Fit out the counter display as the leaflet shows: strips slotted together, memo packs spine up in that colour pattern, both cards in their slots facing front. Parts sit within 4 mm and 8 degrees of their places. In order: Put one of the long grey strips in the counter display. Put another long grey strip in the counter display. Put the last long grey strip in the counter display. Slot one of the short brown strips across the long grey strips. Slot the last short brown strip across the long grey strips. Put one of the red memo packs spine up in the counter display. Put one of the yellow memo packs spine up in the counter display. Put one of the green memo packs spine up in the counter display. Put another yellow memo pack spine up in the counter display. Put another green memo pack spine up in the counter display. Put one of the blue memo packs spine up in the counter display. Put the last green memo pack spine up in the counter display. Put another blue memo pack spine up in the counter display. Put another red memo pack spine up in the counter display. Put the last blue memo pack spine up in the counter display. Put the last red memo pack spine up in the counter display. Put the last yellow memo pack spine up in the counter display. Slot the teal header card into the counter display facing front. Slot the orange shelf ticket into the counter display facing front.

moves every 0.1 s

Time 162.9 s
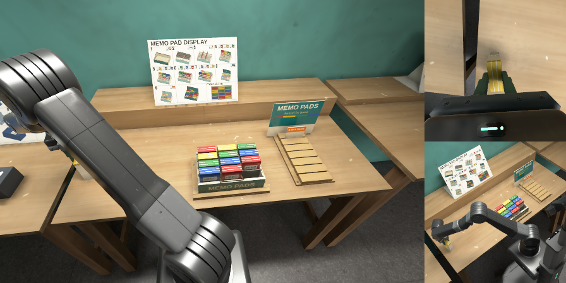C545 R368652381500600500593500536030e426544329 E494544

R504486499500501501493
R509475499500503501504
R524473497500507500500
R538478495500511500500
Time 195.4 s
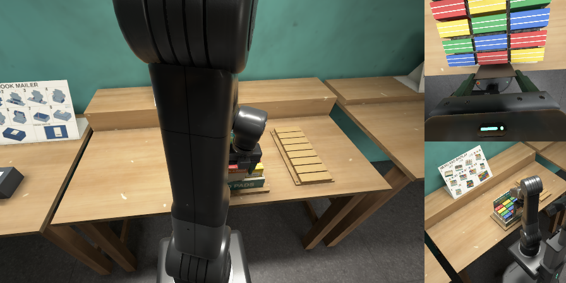C545 R519641357491599508599508512089e497510301 E494544

R498505504493500496500
R497510505493500495500
R496514504495500494500
R497518502
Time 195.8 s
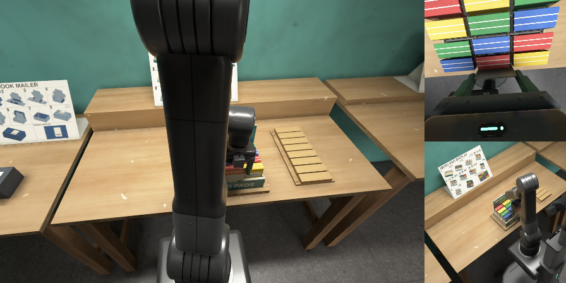C545 R518644359498600499599502512089e496511309 E494544

R498521500500500499500
R499520499
R499516500
R499511500
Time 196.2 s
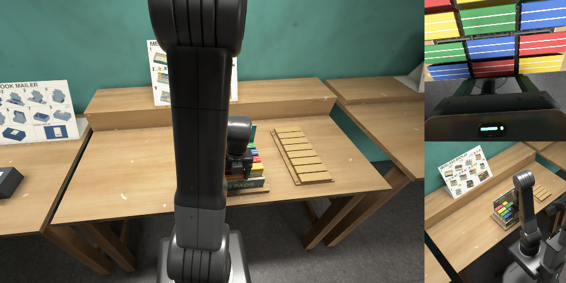C545 R517653359499600499599501512089e497514319 E494544

R500507499
R500503499
hold
R500500500500500499500
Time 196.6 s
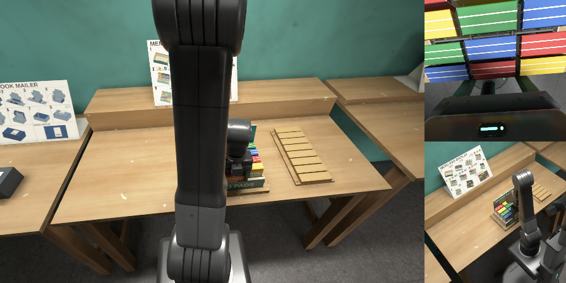C545 R517655359499600499599501512089e497514321 E494544

hold
hold
R499499499500500500510
hold
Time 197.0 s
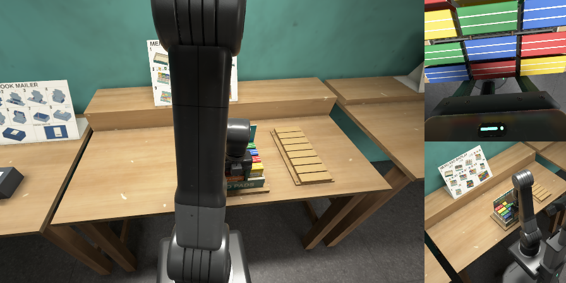C545 R517655359500600499599500511089e497514321 E494544

R500500500
hold
hold
hold
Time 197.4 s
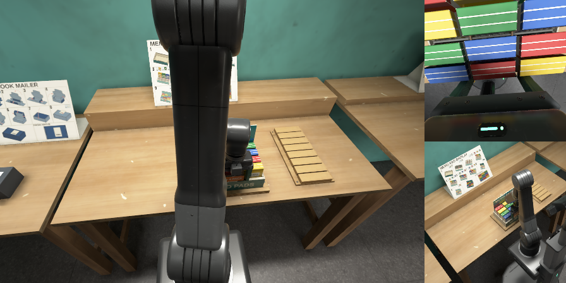C545 R517655359500600499599500511099e497514321 E494544

R500498499
R500489499
R499478499
R499467499
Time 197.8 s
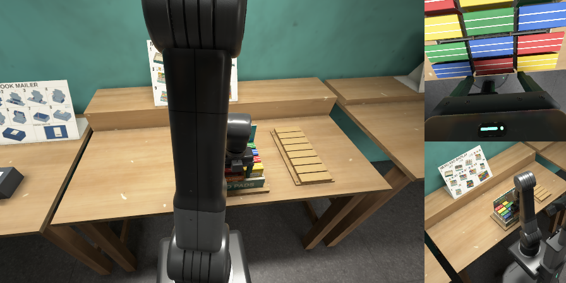C545 R517649359500600499599500511099e496513316 E494544

R500461499500500500511
R500456500
R500454500
R500453500
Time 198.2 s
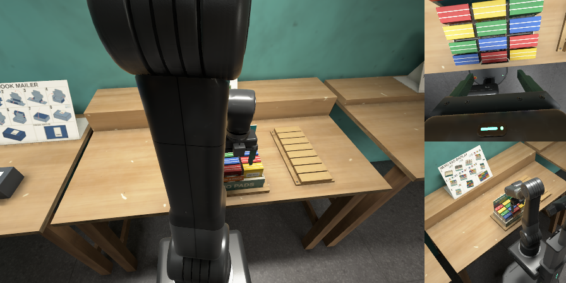C545 R517629359500600500599500511105e494509296 E494544

R500455500
R500463500
R499474500
R499486500
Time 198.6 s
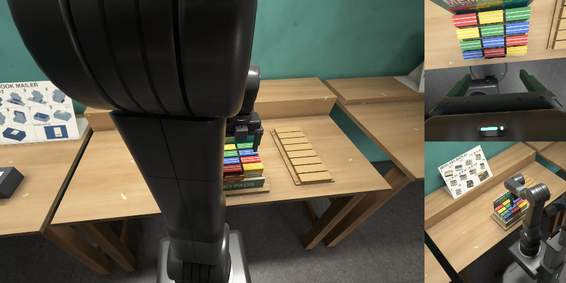C545 R517615359500600500599500511110e493509284 E494544

hold
hold
hold
hold
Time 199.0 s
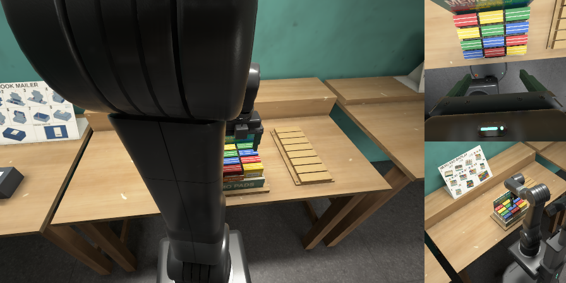C545 R517615359500600499599500511110e493509283 E494544

hold
hold
hold
hold
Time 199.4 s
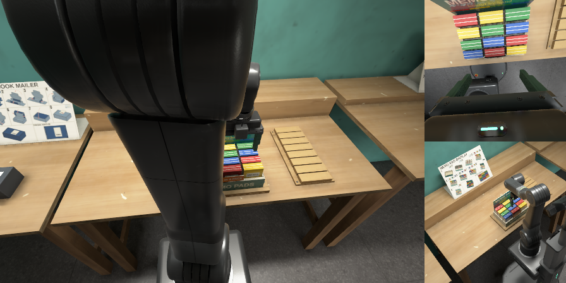C545 R517615359500600499599500511110e493509283 E494544

hold
hold
hold
hold
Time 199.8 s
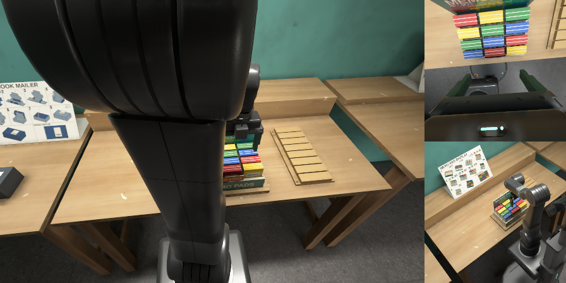C545 R517615359500600499599500511110e493509283 E494544

done
